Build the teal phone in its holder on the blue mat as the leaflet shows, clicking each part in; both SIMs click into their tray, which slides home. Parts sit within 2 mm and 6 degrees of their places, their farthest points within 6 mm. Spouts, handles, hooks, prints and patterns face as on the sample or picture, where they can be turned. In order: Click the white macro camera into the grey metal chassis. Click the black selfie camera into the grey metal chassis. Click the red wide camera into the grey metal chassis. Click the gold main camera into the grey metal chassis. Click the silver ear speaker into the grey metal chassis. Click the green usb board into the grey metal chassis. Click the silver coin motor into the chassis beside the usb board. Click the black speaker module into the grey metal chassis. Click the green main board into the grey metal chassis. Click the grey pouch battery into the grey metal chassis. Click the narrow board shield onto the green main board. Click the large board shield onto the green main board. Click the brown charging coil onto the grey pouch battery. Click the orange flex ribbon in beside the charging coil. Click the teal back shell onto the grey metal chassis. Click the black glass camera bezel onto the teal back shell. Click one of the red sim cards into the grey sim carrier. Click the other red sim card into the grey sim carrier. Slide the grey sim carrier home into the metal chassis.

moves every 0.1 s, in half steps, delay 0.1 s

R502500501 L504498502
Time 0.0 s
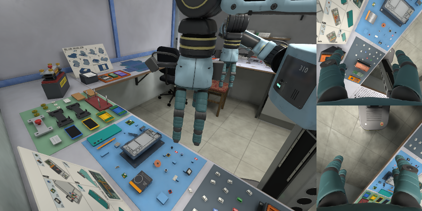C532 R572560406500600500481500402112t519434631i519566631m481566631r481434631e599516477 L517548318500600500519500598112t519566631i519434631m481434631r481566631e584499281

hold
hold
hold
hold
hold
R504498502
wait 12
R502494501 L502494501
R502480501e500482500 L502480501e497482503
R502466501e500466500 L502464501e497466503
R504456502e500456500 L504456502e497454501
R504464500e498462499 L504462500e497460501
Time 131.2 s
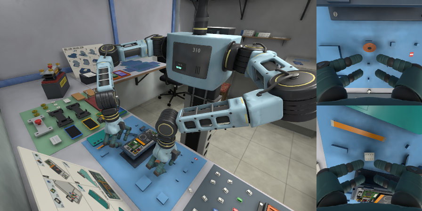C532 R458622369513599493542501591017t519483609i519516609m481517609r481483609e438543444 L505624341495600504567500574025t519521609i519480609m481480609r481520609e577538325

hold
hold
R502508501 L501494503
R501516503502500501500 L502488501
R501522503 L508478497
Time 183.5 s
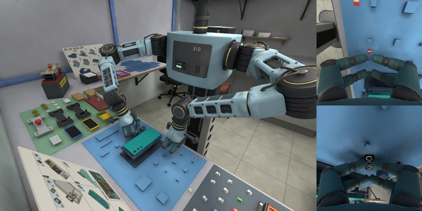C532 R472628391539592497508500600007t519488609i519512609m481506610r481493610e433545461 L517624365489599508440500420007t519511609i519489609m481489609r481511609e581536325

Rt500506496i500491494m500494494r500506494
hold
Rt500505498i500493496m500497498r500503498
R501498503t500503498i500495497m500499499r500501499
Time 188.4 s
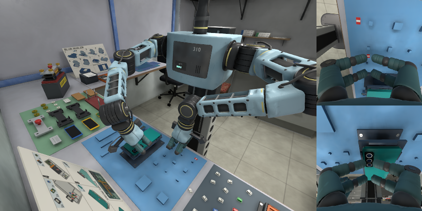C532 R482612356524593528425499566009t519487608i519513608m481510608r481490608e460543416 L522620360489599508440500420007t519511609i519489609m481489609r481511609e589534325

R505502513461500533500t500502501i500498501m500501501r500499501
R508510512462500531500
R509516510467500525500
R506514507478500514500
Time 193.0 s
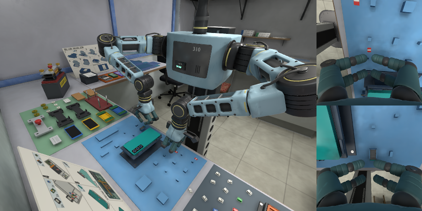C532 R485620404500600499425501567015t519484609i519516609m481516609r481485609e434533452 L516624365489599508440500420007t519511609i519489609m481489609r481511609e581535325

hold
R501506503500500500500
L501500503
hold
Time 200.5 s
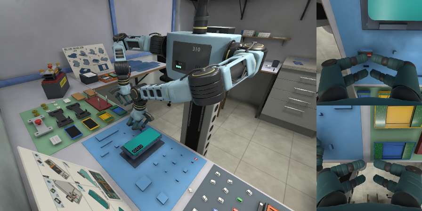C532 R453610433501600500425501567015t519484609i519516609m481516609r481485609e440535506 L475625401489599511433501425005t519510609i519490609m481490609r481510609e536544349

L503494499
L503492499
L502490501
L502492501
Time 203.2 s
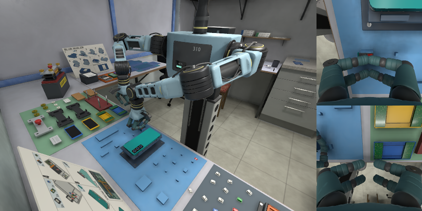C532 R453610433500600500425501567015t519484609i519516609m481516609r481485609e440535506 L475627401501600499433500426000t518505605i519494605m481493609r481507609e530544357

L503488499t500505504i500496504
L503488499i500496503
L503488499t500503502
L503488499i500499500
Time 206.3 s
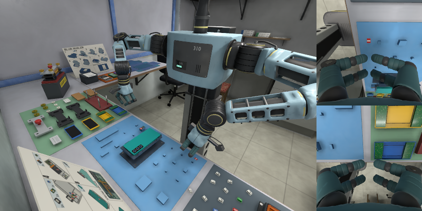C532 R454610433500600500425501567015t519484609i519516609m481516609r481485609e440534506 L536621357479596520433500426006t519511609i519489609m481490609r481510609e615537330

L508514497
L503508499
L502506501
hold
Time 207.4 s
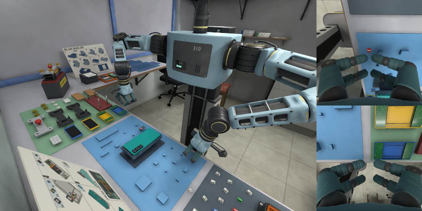C532 R454610433500600500425500567015t519484609i519516609m481516609r481485609e440534506 L537623356479596520433501426006t519511609i519489609m481490609r481510609e615537330

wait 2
L502500501
hold
L502502501
L504510502
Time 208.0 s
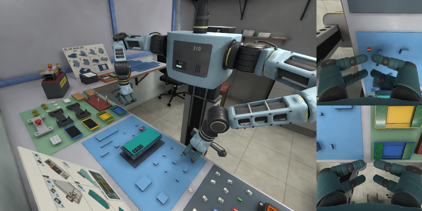C532 R454610433500600500425500567015t519484609i519516609m481516609r481485609e440534506 L536623356479596520433501426006t519511609i519489609m481490609r481510609e615537330

L503518503501500503500
L503524503
L501524503e498514499
L502520501e494514499
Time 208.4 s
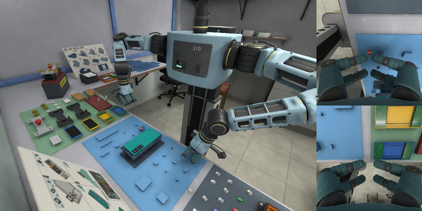C532 R454610433500600500425500567015t519484609i519516609m481516609r481485609e440534506 L537627357478595520433500426006t519511609i519489609m481490609r481510609e615539330

L502514501e500512500
hold
hold
Lt499500501
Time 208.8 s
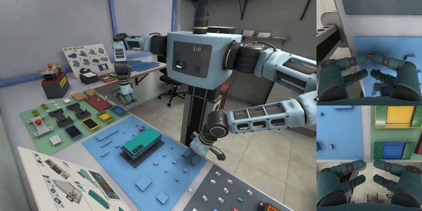C532 R454610433500600500425500567015t519484609i519516609m481516609r481485609e440535506 L537628357478595520433500426005t519510608i519489609m481490609r481510609e615540330

Lt499496501i500505500m500505500r500495500
hold
Lt500496501i500504501
Lt501500500i500501500m500500499r500500499
Lt500499498i500502498m500501498r500499498
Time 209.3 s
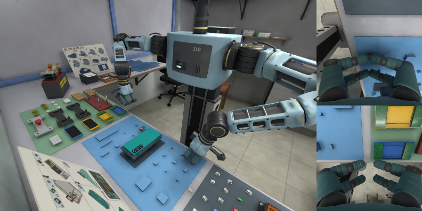C532 R453610433500600500425501567015t519484609i519516609m481516609r481485609e440535506 L537628357478596520433500426000t518507609i519492609m481493609r481507609e615540330

L502498501
L502494501
L502488501t500499500
L502484501
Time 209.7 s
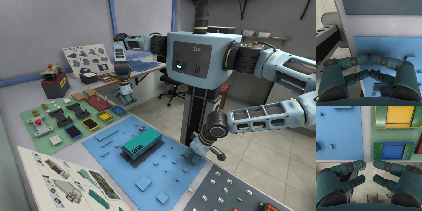C532 R453610433500600500425500567015t519484609i519516609m481516609r481485609e440535506 L537628357478595520433500426000t518508608i519492608m481493608r481507608e615540330

L501472503
L496460505
L485448513
L470440524
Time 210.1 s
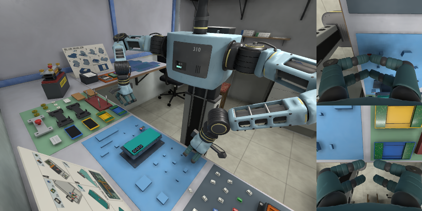C532 R454610433500600500425500567015t519484609i519516609m481516609r481485609e440535506 L536623357478595520433500426000t519508609i519492608m481493608r481507608e616538331

L444438543
L418436562e402480465
L395442580500500500500e361478463
L380452593e332480469
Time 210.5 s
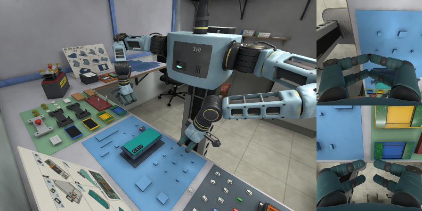C532 R454610433500600500425500567015t519484609i519516609m481516609r481485609e440535506 L529615362478596520433500426000t519508609i519492608m481493608r481507608e609537328

L373468599
L370484602
L369502604
L369518604
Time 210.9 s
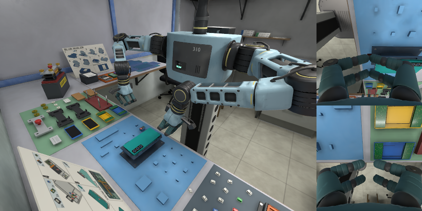C532 R453610433500600500425500567015t519484609i519516609m481516609r481485609e440535506 L506608379479596519433500426000t519508609i519492608m481493608r481507608e574535326

L370534600e339536562
L377546594e359540571
L396554581e385540572
L419554565
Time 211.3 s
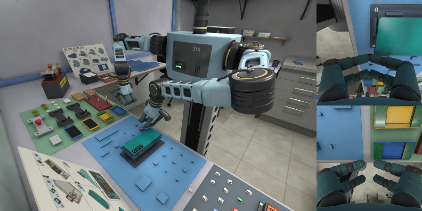C532 R453610433500600500425500567015t519484609i519516609m481516609r481485609e440535506 L488613394479596520433501426000t519508609i519492608m481493608r481507608e554539334

L446542542
L470530524
L488520508
L497514503
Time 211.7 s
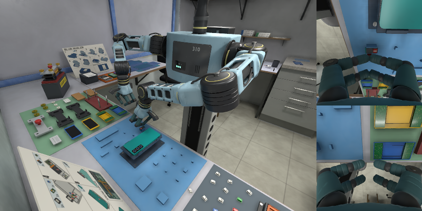C532 R453610433500600500425501567015t519484609i519516609m481516609r481485609e440535506 L477620403479596520433501426000t519508609i519492608m481493608r481507608e543545342

L500508500
hold
L503502499
hold
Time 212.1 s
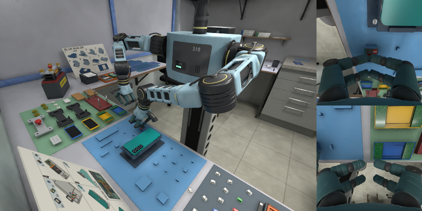C532 R453610433500600500425501567015t519484609i519516609m481516609r481485609e440535506 L476622403478596520433500426000t519508609i519492608m481493608r481507608e542546343

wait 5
L504500500
hold
hold
hold
L503502499499502502500
L503504499498504504500
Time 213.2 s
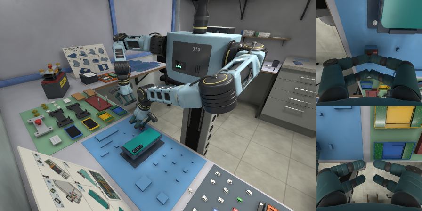C532 R453610433501600500425501567015t519484609i519516609m481516609r481485609e440535506 L476622403478596520433500425000t519508609i519492608m481493608r481507608e542546343

L504508500498506504500
L504508500
hold
Li500501500r500499500
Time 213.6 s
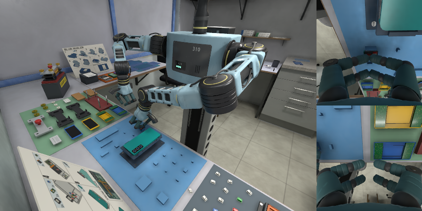C532 R453610433501600500425501567015t519484609i519516609m481516609r481485609e440535506 L476624403477595520431499427000t519508609i519492608m481493608r481507608e543547343

hold
Lt500501500i500499500m500499500r500501500
Lt500503500i500498500m500497500r500502500
Lr500502500
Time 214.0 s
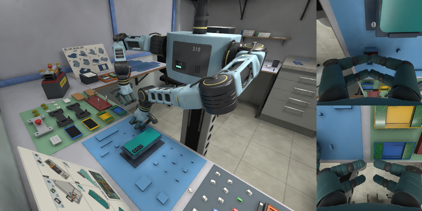C532 R453610433501600500425501567015t519484609i519516609m481516609r481485609e440535506 L476624403477595520431499427000t519508609i519492609m481493608r481507608e543547343

Lm500498500r500502500
hold
L502498501i500499500
L502496501
L502492501
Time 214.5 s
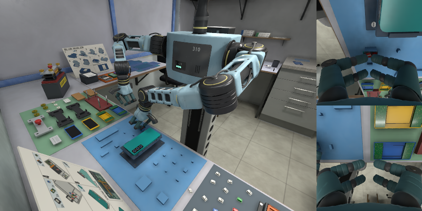C532 R453610433501600500425501567015t519484609i519516609m481516609r481485609e440535506 L476624403477595520431499427005t519510609i519490609m481490608r481510608e543547343

L503490499r500501500
L504490500
hold
hold
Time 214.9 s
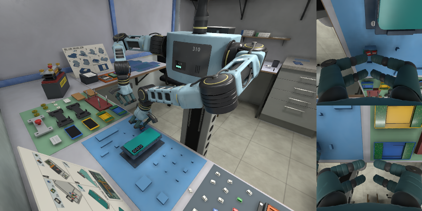C532 R453610433501600500425501567015t519484609i519516609m481516609r481485609e440535506 L476622403477595520431499427005t519510609i519489609m481490608r481510608e543546343

hold
L502498501
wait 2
L500510500476500474500t500495500i500505500m500504500r500496500
L499520502458500451500
L498526505460500452500t500495500i500505500m500504500r500496500
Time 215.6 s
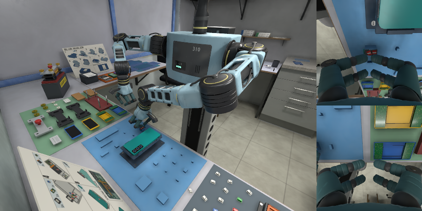C532 R453610433500600500425500567015t519484609i519516609m481516609r481485609e440535506 L476623402479596518431499427003t519509609i519490609m481491608r481510608e542546344

L499526506474500469500t500499500i500501500m500500501r500500501
L503526503t500498499i500503498m500502499r500498499
L505526498i500504498m500504498r500496498
L505528498t500497498i500506497m500506496r500494496
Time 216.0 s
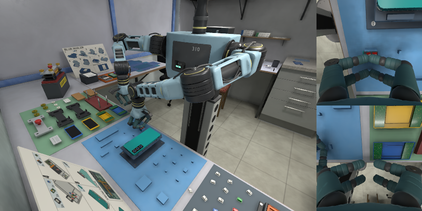C532 R453610434500600500425501567015t519484609i519516609m481516609r481485609e440535506 L476627403501600500431500428000t519505608i519494608m481493609r481507609e531546356

R501500498 L503528499t500497499m500506496r500494496
L503528499
L503524499
L503512499t500499502i500503501m500503497r500497497
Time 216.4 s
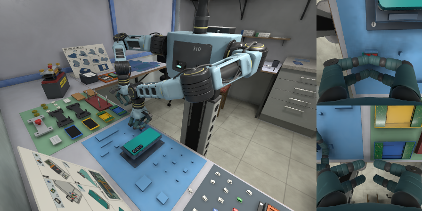C532 R454610433500600500425501567015t519484609i519516609m481516609r481485609e440535505 L476628403501600499431500428000t519505604i519494604m481495609r481506609e531546357

L503502499t500503504i500498504m500498499r500501499
L503494499t500506505i500496505m500495501r500504501
L503488499i500495505r500504501
L504486500t500505504
